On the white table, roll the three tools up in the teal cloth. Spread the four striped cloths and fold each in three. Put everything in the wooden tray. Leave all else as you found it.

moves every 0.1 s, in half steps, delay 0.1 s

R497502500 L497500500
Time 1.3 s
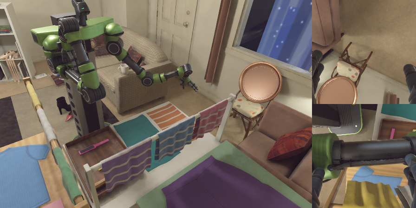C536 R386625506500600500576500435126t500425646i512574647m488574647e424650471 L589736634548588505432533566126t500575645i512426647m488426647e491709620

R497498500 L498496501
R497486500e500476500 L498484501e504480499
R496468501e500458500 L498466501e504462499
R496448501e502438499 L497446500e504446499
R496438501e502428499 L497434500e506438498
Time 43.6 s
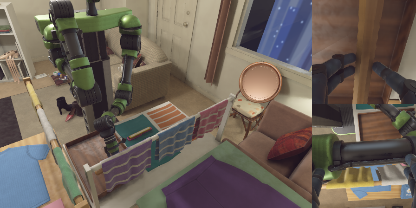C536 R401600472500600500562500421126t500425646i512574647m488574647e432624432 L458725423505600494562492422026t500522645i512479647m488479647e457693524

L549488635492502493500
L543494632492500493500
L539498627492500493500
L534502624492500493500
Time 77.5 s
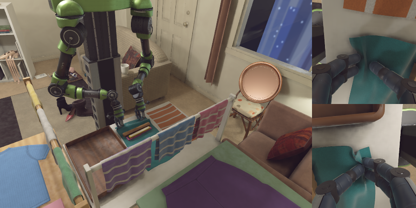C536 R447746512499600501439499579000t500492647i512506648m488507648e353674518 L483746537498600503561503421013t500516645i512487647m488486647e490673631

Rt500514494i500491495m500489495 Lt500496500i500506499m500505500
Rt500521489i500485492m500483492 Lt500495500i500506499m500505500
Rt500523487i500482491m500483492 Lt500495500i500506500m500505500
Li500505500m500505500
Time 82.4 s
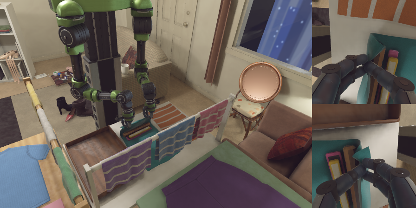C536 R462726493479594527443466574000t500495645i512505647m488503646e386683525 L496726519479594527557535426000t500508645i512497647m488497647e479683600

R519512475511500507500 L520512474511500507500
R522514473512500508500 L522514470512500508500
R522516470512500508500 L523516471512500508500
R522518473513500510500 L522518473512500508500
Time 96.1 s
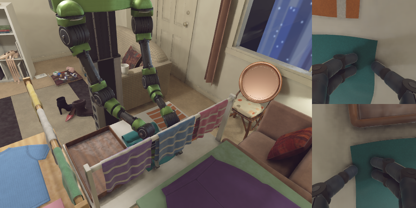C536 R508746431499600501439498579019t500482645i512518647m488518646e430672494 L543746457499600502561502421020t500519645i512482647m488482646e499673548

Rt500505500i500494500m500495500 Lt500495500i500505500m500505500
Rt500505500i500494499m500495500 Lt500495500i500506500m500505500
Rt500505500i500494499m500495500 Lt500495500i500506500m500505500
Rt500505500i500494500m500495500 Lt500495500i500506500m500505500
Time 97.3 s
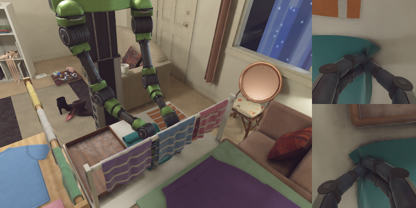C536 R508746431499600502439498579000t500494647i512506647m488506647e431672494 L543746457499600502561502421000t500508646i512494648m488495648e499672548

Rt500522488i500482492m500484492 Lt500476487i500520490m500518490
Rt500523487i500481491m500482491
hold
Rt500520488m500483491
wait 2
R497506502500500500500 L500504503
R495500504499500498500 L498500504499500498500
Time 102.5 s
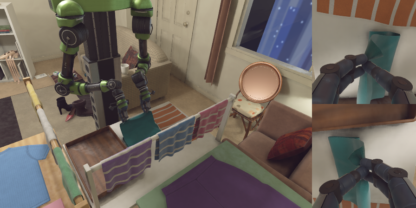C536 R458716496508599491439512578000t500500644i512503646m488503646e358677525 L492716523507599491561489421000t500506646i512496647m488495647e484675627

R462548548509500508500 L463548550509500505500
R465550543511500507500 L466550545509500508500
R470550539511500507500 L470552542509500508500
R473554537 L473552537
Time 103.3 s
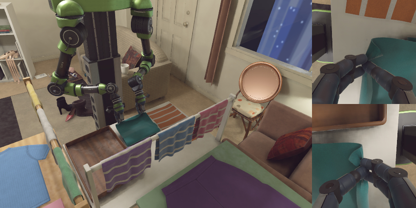C536 R448732509501600498439502579000t500500644i512503646m488503646e351673519 L483732536501600499561498421000t500506646i512496647m488495647e493671633

R485550520504500502500 L483552521
R488546517 L488546517
R488542514 L490540516
R492536512 L492534512
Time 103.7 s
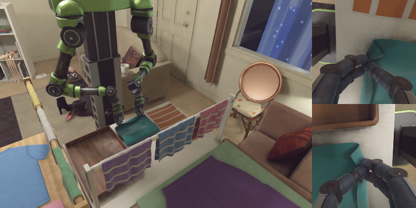C536 R446740512500600500439500579000t500500644i512503646m488503646e350673516 L480740539500600500561500421000t500506646i512496647m488495647e496671634

R493530511 L492530509
R495524507 L495526507
R495518504 L495518504
L498512501
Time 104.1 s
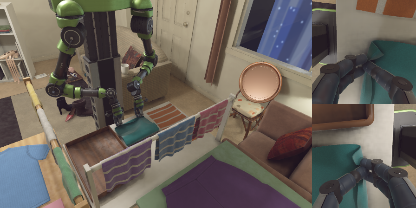C536 R445744513500600500439500579000t500500644i512503646m488503646e350673515 L479744540500600500561500421000t500506646i512496647m488495647e497671633

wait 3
L498502501
Rt500514491i500488493m500488494 Lt500482490i500514493m500514493
Rt500500497i500500497m500500498 Lt500495496i500501497m500502497
Rt500485501i500513500m500512500 Lt500509499i500489499m500490499
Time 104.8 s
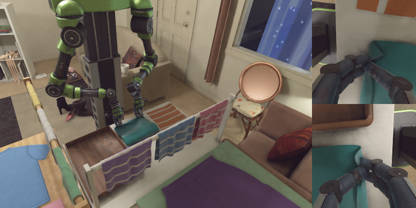C536 R445744513500600500439500579000t500500644i512503646m488503646e350673515 L479744540500600500561500421000t500507646i512496647m488495647e498671633

Rt500481502i500516501m500515501 Lt500514500i500485500m500486500
Lt500515501i500484500m500486500
Lt500508501i500492501m500493501
Rt500496500 Lt500502500
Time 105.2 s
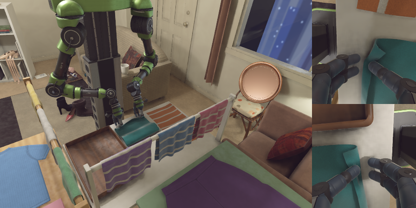C536 R445744513500600500439500579019t500482645i512518647m488517647e350673515 L479744540500600500561500421021t500520645i512482646m488482646e498671633

Rt500499500
Lt500499500i500501500
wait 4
R502504499
L502502499
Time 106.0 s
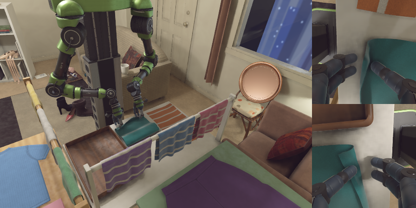C536 R445744513500600500439500579022t500480646i512519647m488519647e350673515 L479744540500600500561500421022t500520645i512481647m488481647e498671633

hold
hold
hold
R500500500m500501500 Lt500501500i500499500m500499500
R500490503t500499500i500501500m500502500 L498492501
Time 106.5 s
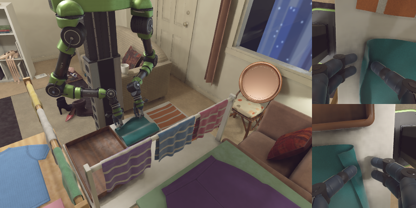C536 R445744513500600500439500579022t500480646i512519647m488519647e350673515 L479744540500600500561500421022t500520645i512481647m488481647e497671633

R498478501t500497500i500503500m500504500 L497480502t500504500i500497500m500497500
R497464502 L497464502t500503500
R496456501t500497500i500503500m500503500 L498456501t500504500i500496500m500496500
R495456497t500497500i500503500m500502500 L500456500t500504500i500496500m500496500
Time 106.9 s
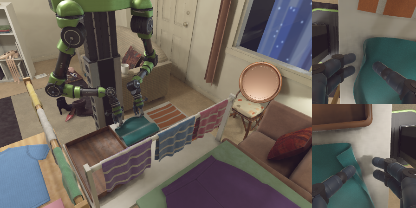C536 R445739513501600500439500579029t500477646i512522647m488522647e349672515 L479740540500600500561500421029t500524645i512478647m488478647e498670634

R494462492t500496500i500503500m500503500 L502460493499500498500i500496500m500496500
R496468485 L506466485498500497500t500504500i500495500m500495500
R497474480t500497500i500503500m500503500 L509470475
R497478474 L512474467498500497500t500505500i500495500m500495500
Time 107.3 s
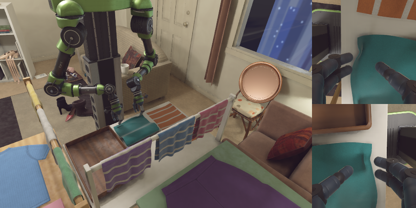C536 R444733511500600500439500579036t500473646i512525647m488525647e348672517 L480733538501600499561498421039t500528645i512472647m488472647e497670634

R498480468t500498500i500503500m500503500 L516476459498500497500
R497482464 L518480455496500495500t500506500i500495500m500495500
R499484463t500497500i500503500m500503500 L519482449495500497500t500503500
R499486463 L519486449495500497500t500505500i500494499m500494499
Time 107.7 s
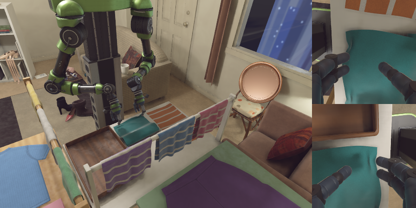C536 R444730506500600500439500579041t500471646i512528647m488528647e347671523 L483729531503600497561496421049t500534645i512468647m488468647e492673630

R500486462t500497500i500503500m500503500 L520490451i500496500m500496500
R500488464 L520494454498500497500t500506500i500494500m500494500
R501488466t500498500i500502500m500502500 L518498458498500497500t500504500i500496500m500497500
R500490472497500500500 L516500462496500495500t500506500i500494500m500494500
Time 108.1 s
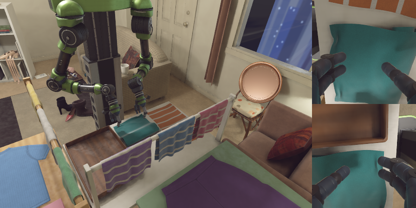C536 R444728500500600500439500579046t500468646i512531647m488531647e348672530 L486728524504600495561494421060t500539645i512462647m488462647e488676625

R500490472496500498500t500498500i500502500m500502500 L514500463t500504500i500496500m500496500
R500490474495500497500 L515502465496500498500t500506500i500494500m500494500
R502490473t500498500i500503500m500503500 L515502465496500498500t500504500i500496500m500496500
R500490474496500498500t500498500 L514504466t500506500i500494500m500494500
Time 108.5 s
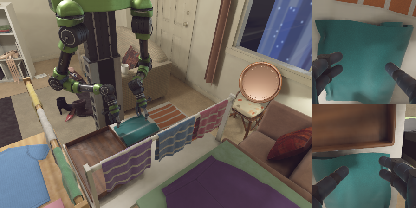C536 R444726496502600498439502579050t500466646i512533647m488533647e349672533 L488728518505600494561492421072t500545645i512456647m488456647e485678621

R503490475496500498500t500498500i500503500m500503500 L514504466496500498500t500504500i500496500m500496500
R503492475495500497500t500498500 L514506466496500498500t500506500i500494500m500494500
R503494475t500498500i500502500m500502500 L515506468t500504500i500496500
R501494476498500497500t500498500 L514506469498500497500t500505500i500494500m500494500
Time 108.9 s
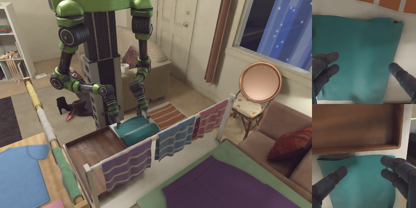C536 R444724491503600496439505579055t500464646i512535647m488535647e351672536 L491728512506599492561490421084t500551645i512450647m488450647e483679617

R503494478498500497500t500498500i500502500m500502500 L514508469498500497500t500504500
R504496476495500497500t500498500 L514510469496500495500t500505500i500495500m500494500
R504498479t500498500i500502500m500502500 L514510469t500504500i500496500
R504498482496500498500 L511510476496500498500t500504500i500496500m500496500
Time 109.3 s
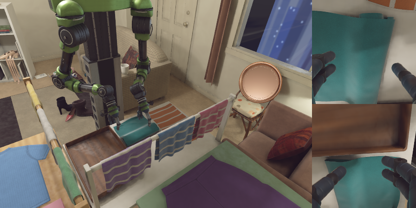C536 R445723488505600494439507579059t500462646i512537647m488537647e353672539 L493729507508599490561488421095t500556646i512445647m488444647e482681612

R503500485 L509508480
hold
hold
hold
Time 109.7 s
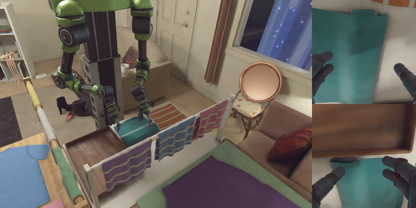C536 R445723486505600493439508579060t500461646i512538647m488538647e354673540 L494730504508599489561486422099t500559646i512442647m488442647e482681611

hold
L500510497
L502518496503500500500
L504530492504500502500
L504538489505500503500
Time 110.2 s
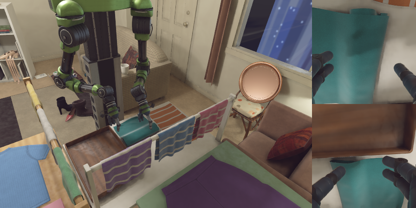C536 R445723486505600493439508579060t500461646i512538647m488538647e354673540 L495732504508599490561487421099t500559646i512442647m488442647e482681609

L506542488507500505500t500495500i500502500m500503500
L505542491507500505500t500499500i500499500m500499500
L505538493t500494500i500504500m500504500
L503534495504500505500t500502500i500500499m500499500
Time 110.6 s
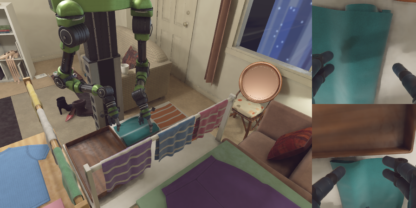C536 R445723485505600493439508579060t500461646i512538647m488538647e354673540 L495738502505600494561492421095t500556646i512443647m488443647e481682606

L502530496
L502528499502500503500i500498500
L500524500
L500522500501500502500
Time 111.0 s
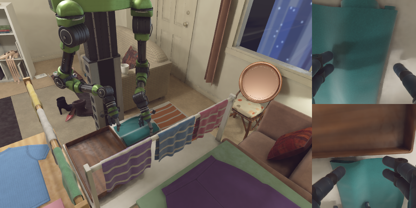C536 R445723485505600493439508579060t500461646i512538647m488538647e354673540 L496743502504600495561494421098t500558646i512443647m488443647e481682604

L500518500
L500512500
L500508500
hold
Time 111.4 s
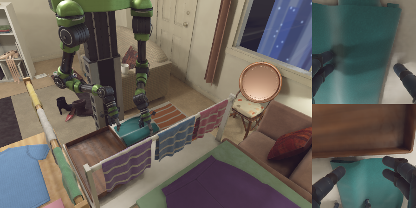C536 R445723485505600493439508579060t500461646i512538647m488538647e354673540 L496745502503600495561494421098t500558646i512442647m488443647e481682604

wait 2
Lt500496500i500504500m500503500
Lm500504500
Lt500495500i500505500
Lt500495500i500505500m500504500
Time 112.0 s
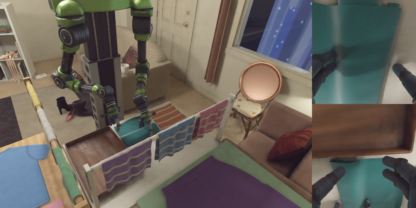C536 R445723485505600493439508579060t500461646i512538647m488538647e354673540 L496745501503600495561494421092t500555646i512446647m488445647e481682604

Lt500495500i500505500m500504500
Lt500495500i500505500m500504500
Lt500495500i500505500m500504500
Lt500495500i500505500m500504500
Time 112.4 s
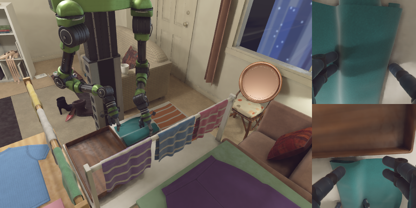C536 R445723485505600493439508579060t500461646i512538647m488538647e354673540 L496745501503600495561494421081t500549646i512451647m488450647e481682604

Lt500495500i500505500m500504500
Lt500495500i500505500m500504500
Lt500495500i500505500m500504500
Lt500495500i500505500m500504500
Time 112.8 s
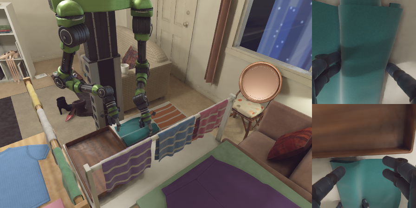C536 R445723485505600493439508579060t500461646i512538647m488538647e354673540 L496745501503600495561494421071t500543646i512456647m488454647e481682604

Lt500495500i500505500m500505500
Lt500495500i500505500m500505500
Lt500495500i500505500m500505500
Lt500495500i500505500m500505500
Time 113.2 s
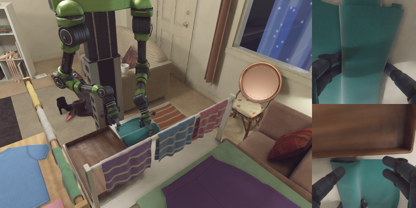C536 R445723485505600493439508579060t500461646i512538647m488538647e354673540 L496745502503600495561494421062t500538646i512460647m488459647e481682604

Lt500495500i500505500m500505500
Lt500495500i500505500
Lt500499500i500505500m500505500
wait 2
Lt500499499i500505499m500505499
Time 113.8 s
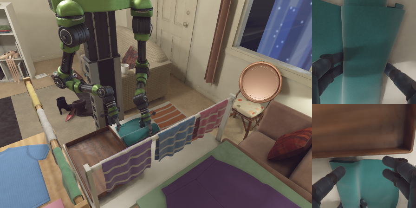C536 R445723486505600493439508579060t500461646i512538647m488538647e354673540 L496745502503600495561494421059t500538646i512463647m488462647e481682604

Lt500499499
Lt500499500i500505500m500505500
Lt500499500i500505500m500505500
Lt500499500i500505500m500505500
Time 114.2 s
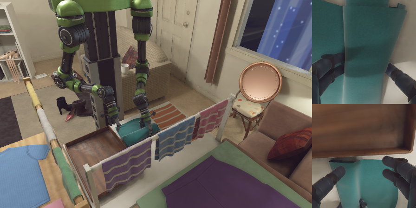C536 R445723486505600493439508579060t500461646i512538647m488538647e354673540 L496745502503600495561494421059t500540646i512465647m488463647e481682604

Lt500499500i500505500m500505500
Lt500499500i500505500m500506500
Lt500500499i500506500
Lm500506499
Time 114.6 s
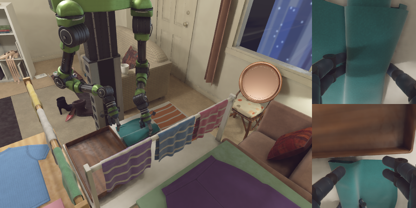C536 R445723486505600493439508579060t500461646i512538647m488538647e354673540 L496745502503600495561494421059t500543646i512467647m488466647e481682604

Lt500499500i500506499m500506499
Lt500499500i500506499m500506499
Lt500499500i500506499
Lt500499500m500506499
